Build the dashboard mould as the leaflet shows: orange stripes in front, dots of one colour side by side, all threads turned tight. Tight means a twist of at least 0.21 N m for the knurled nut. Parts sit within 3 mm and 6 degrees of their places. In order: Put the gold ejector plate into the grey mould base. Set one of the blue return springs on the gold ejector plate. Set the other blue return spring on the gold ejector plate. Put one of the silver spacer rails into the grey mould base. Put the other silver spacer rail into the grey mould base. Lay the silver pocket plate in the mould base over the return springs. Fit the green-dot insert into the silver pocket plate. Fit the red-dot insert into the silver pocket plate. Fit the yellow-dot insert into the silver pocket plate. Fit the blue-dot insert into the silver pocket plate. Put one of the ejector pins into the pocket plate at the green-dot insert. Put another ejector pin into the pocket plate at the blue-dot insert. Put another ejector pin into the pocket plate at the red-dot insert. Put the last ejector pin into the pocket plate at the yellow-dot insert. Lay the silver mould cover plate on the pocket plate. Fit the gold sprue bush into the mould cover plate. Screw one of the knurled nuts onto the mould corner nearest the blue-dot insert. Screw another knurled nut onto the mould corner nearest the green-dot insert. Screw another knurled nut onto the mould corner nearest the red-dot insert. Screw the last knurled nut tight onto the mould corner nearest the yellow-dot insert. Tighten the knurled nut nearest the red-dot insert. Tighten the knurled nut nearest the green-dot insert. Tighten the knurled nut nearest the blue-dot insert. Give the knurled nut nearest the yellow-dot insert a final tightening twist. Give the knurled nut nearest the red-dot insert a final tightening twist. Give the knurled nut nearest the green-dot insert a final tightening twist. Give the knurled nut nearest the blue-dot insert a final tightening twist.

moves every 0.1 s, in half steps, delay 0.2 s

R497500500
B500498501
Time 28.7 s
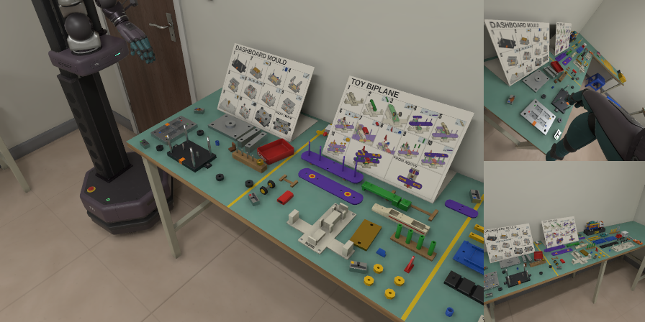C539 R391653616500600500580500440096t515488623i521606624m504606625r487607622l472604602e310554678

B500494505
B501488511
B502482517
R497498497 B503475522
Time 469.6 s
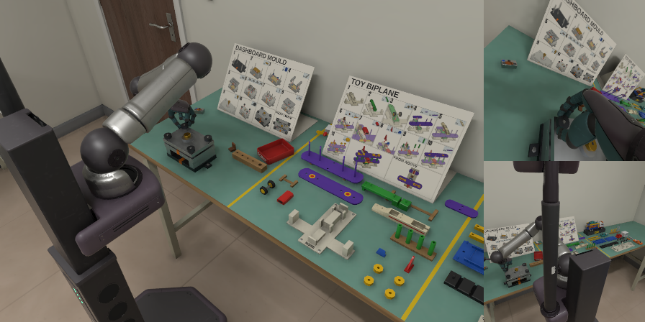C539 R428707573504600502593495537020t513529624i525560625m507567626r489543556l478542551e460614508

R503498492500484500500t499498500i500501500m501503500
R503498492500482500500t499496500i499503500m501505500
R502498494500484500500t500490500i499512500m500510500r500499502l500499501
R501496496500486500500t502491500i498513499m500506500r500500504l501497503
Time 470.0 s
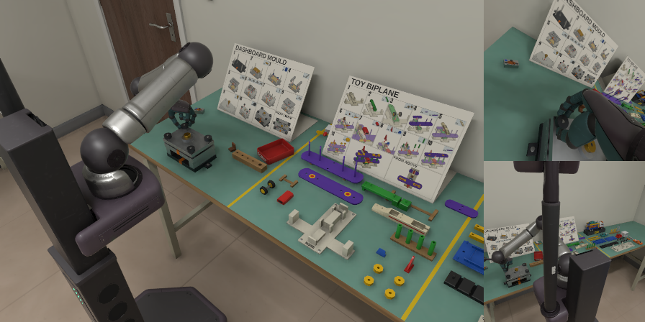C539 R428707573504600502591495541024t513527624i526563626m507569626r489543556l478542551e461613507

R500496497t502495500m499502499r500499503l500499504
Ri499503500r500498506l500499503
Ri500499501l501499505
Rr500499505
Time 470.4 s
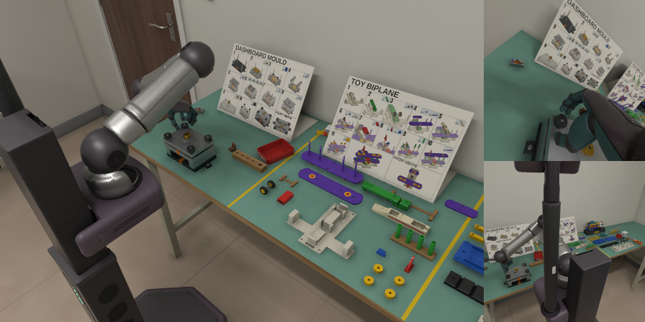C539 R429707572504600502587495549043t514519624i524576625m507576625r490542559l478540553e462612505

Rt501500500i500499500r500500502l501500504
Rr500500502
R502484491500498500500
R504458481500496500500e512476474
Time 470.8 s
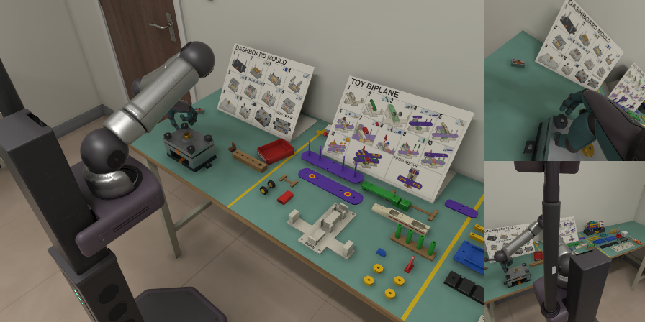C539 R429707572504600502587496549042t515519624i524575626m506575625r490540565l479539559e462612505

R512446454500492500500e525460449
R522456417500486500500e539452424
R530476385500482500500e546452407
R535490369500480500500e548454394
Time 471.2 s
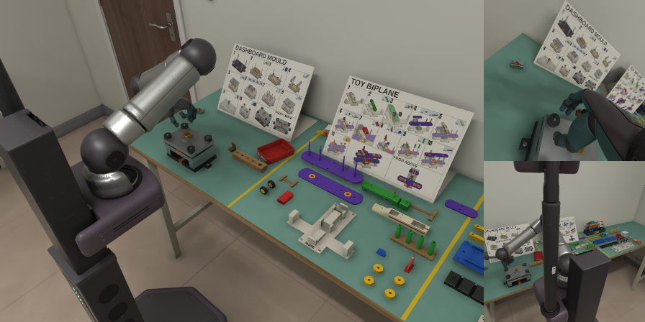C539 R430701568504600502586495552042t515519624i524575625m506575625r490540566l479539560e464609502

R534498363500480500500e543458388
R534502363500480500500e540462383
R528516381500482500500e535482402
R520534415500486500500
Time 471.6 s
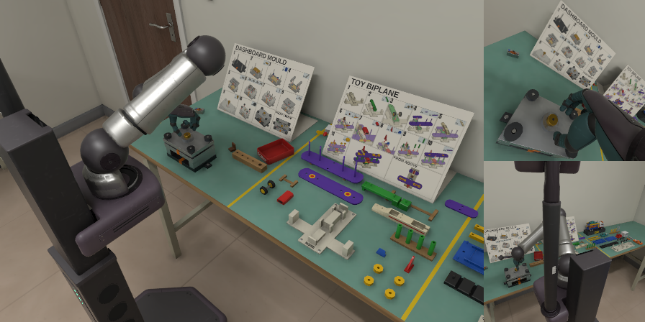C539 R435699547504600503579495561042t515519624i524575625m506575625r490540566l479539560e471601485

R510546453499490502500t500504500i500495500m500496500
R504542481
R500528493i500495500m500496500
Rt500503500i500495500m500496500
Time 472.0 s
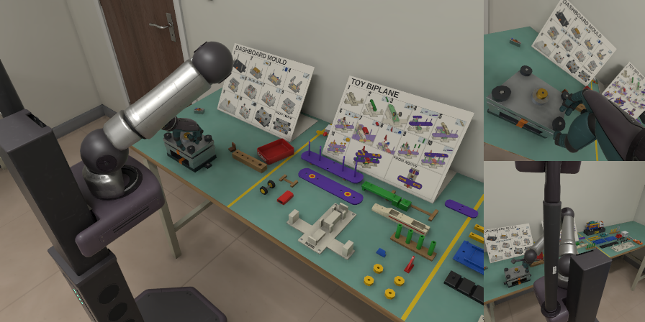C539 R439705534503600503574495567038t515521624i524572625m506573625r490540566l479539560e476600473

Ri500495500m500496500
Rt500503500i500495500m500496500
Rt500503501i500497500m500496501
Rt500503501i500500499m500501501
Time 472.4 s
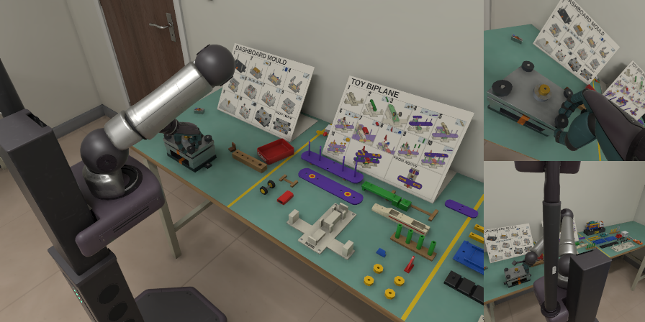C539 R439707533503600503574496568029t515524624i524567626m506568625r490540566l479539560e477602474

Rt500504500i500501500m500501500
Rt500506500
Rt500506499
Rt500504499i499497499m500497499
Rt501511497i499493498m500492498r500500498l500500498
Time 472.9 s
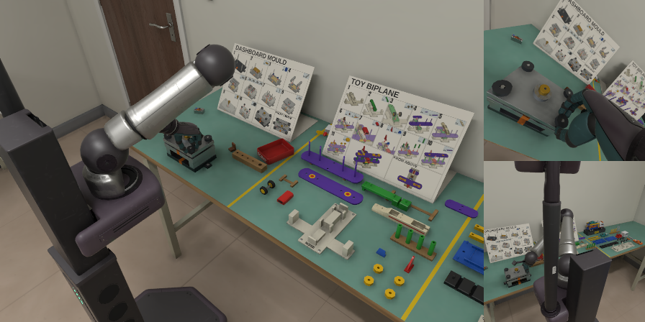C539 R439707533503600503574496568024t515529625i524567626m506569626r490540566l479539560e477602474

Rt502519494i499489497m500489496r500500497
R500498497500502500500t502522492i499488497m500488496l501500497
R500498497500514500500t502523492r500500497
R498498499501528498500t502523492i498489497m499488496r500500497l501501497
R500498500501540498500t502523491i498488496m499487495e494520542
R501500498500544500500t503524491r500500497l500500498
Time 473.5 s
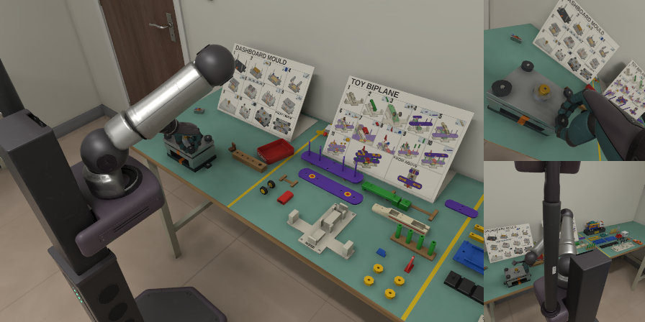C539 R439707533503600503575496566021t516531624i525565625m507567625r490540563l479539557e477603475

R501500498500544500500l500500498
R501498496500542500500t507525491m499486494r500501497l500500498
R501498496498530499500i497491497l500501498
R501498496498518499500
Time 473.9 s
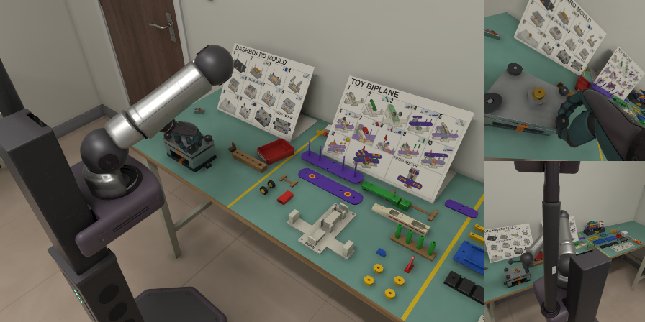C539 R439707534504600502588496547020t511531624i525563625m507568626r490540560l479540554e476606482

Rt510525491i497490497r500501498l500501499
hold
hold
R502498494500512500500t512525491r500502499l500501499
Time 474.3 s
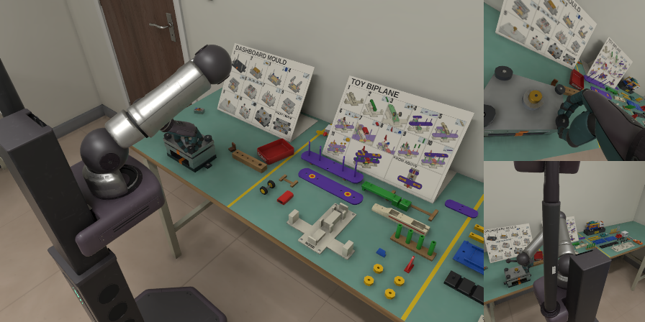C539 R439707534504600501593495535019t510531624i525563625m506567625r490541557l478541552e475607485

R504498495500522500500
R504498495500532500500
R504498495500536500500t513525490i496489496e497520520
R504498495500536500500
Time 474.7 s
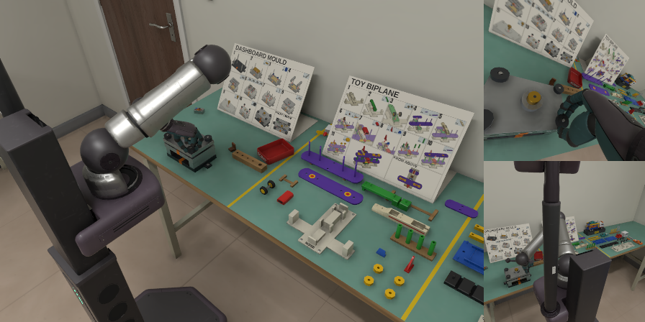C539 R439707534504600501596495529019t511531624i526563625m506567625r490543556l478542551e474608486

R504498495500534500500
R502498494500526500500t514525490
hold
Rt515525490
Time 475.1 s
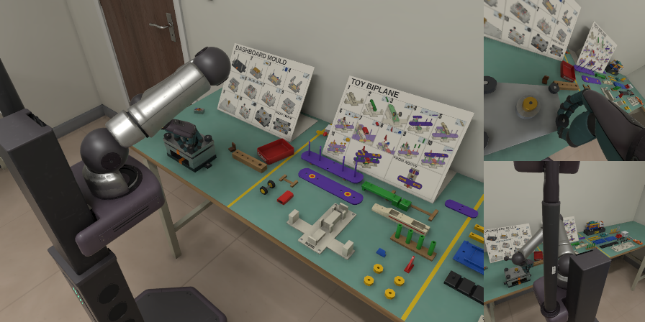C539 R439707534504600501599496511019t511531624i526563625m506567625r490543556l478542551e474610490

hold
hold
R500498497500500500500t515525490i496488496m500485494
hold
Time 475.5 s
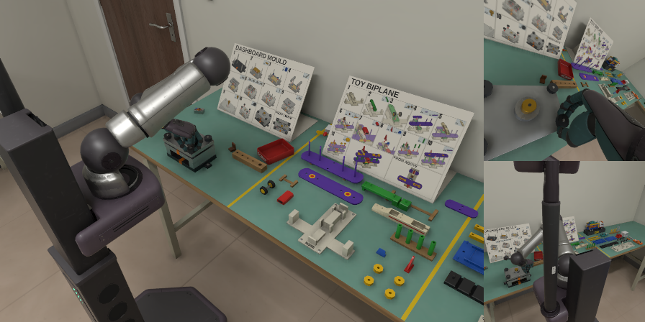C539 R439707534504600501600496507020t512531624i526563625m506568625r490543556l478542551e473611491

hold
hold
R500498497500500500500
hold
hold
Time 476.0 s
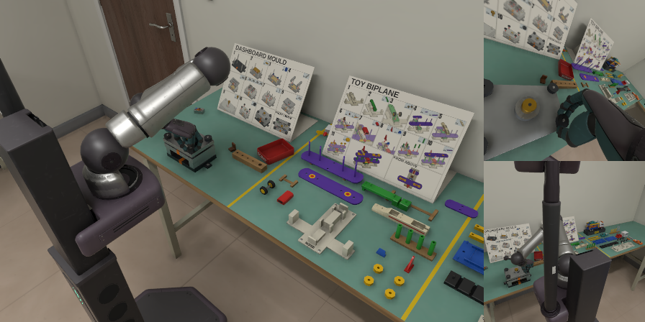C539 R438707534504600501600496508020t513531624i526563625m506568625r490543556l478542551e473611491

hold
R502498494500498500500t511518494i497491497m499489496
R503498492500494500500t503505499i499497499m500497499
R503496492500488500500t500499500i500501500m500501500
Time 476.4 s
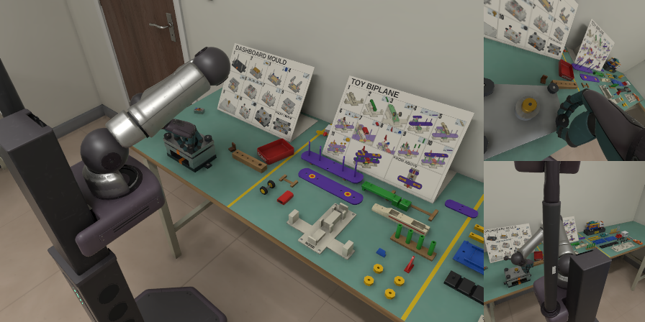C539 R438707534504600500600496509020t513531624i526563625m506568625r490543556l478542551e473611491

R503496492500486500500t500497500i500503500m501503500
R503496492500486500500t500494500i500505500m500505500
R501496496500488500500t501488500i499510500m500509500r500499502l500499501
Rt502491500i498510500m500504500r500498506l500499504
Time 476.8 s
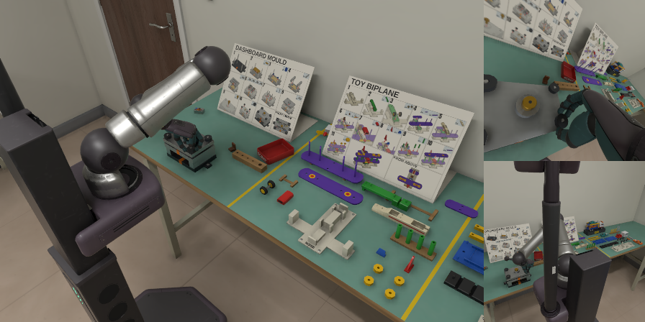C539 R439707534504600501599496516026t513528624i526567625m506570625r490543556l478542551e474610489

Rt502495500i498505500r500498504l500498504
Rr500499506l501498506
Rr500499505
Ri500499500r500499505l501499504
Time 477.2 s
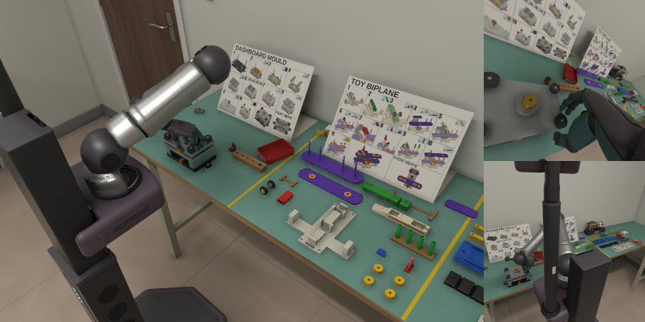C539 R439707533504600501598496520042t515519624i524576625m506575626r490541560l478540555e474609488

Rr500500502
R500478500500492500500t500488500i500512500m500512500r500500501
R500438507502478501500t500486500i500514500m500514500e502454454
R499402522500456503500e503430418
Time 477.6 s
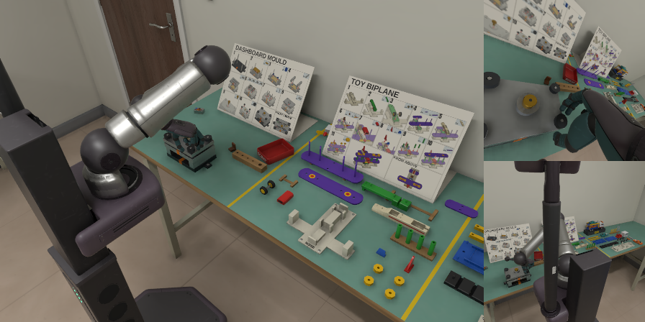C539 R439707534504600501598496520043t515518624i524576625m506575626r490540566l479539559e474609488

R496382539499432504500e505424389
R495384551496420505500e507436383
R494390558498420503500e507456396
R496414549500438503500
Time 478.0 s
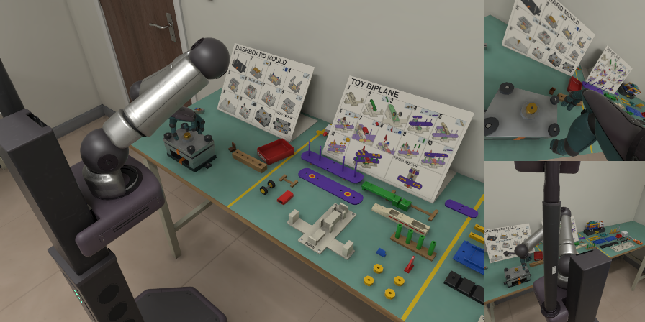C539 R438692538502600501589498545069t515505624i524589625m506589626r490540566l479539559e474599477

R497448530500464503500
hold
hold
hold
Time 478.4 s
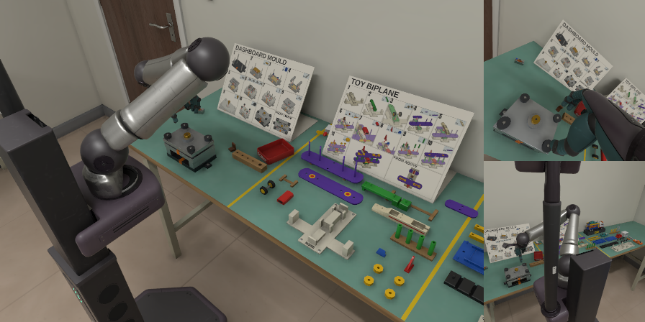C539 R438679545500600500570500572070t515504624i524589625m506589626r490540566l479539559e475593463

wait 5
R500500497
R500502497
hold
hold
hold
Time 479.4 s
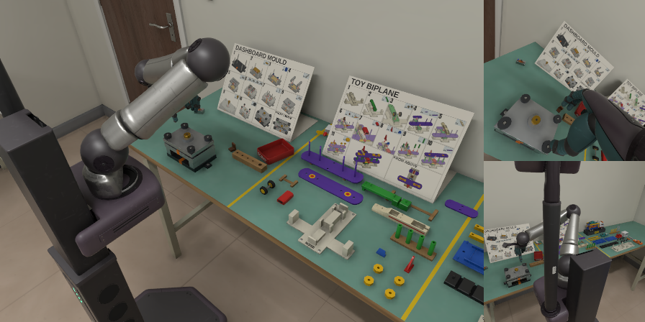C539 R438679546500600500569500572070t515504624i524589625m506589626r490540566l479539559e475594463

hold
hold
hold
hold
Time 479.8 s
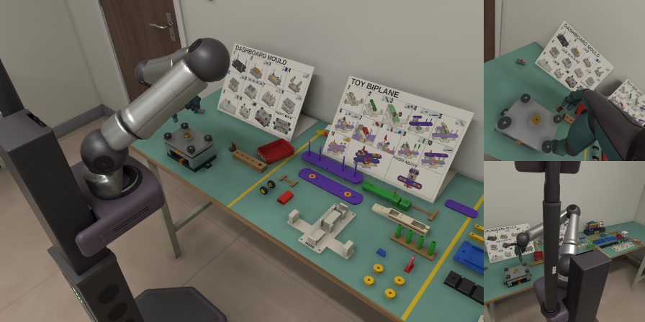C539 R438679546500600500569500572070t515504624i524589625m506589626r490540566l479539559e475594463

hold
hold
hold
hold
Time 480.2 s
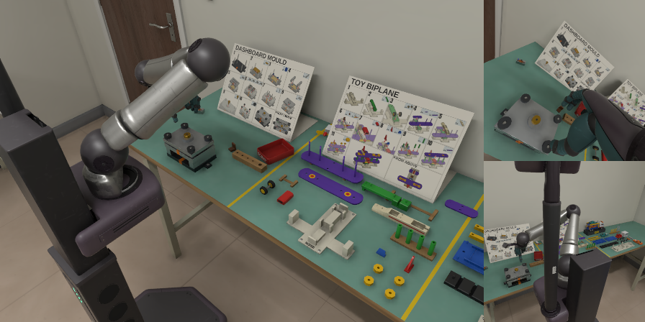C539 R438679546500600500569500572070t515504624i524589625m506589626r490540566l479539559e475594463

done
